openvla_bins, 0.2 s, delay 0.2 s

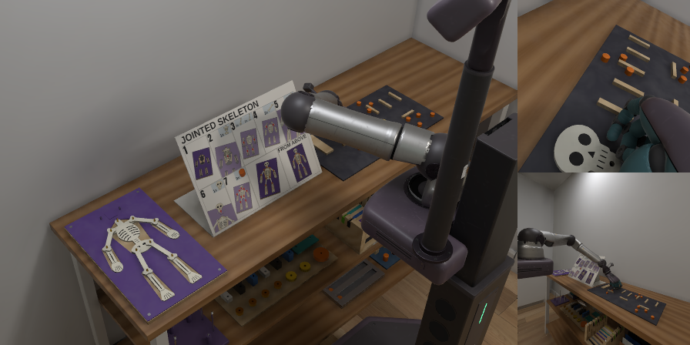R 244 -140 2190, -16 60 78, 76 -43 48, 23, tips 17 20 106, 17 73 107, 6 44 74, -10 41 66, -21 39 60. Base. Camera 1364, 0 -75 -66

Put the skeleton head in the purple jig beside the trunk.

128 128 128 128 128 128 62 128 128 128 128 128 128 128 128 128 128 128 128 128 128 128 128 128 128
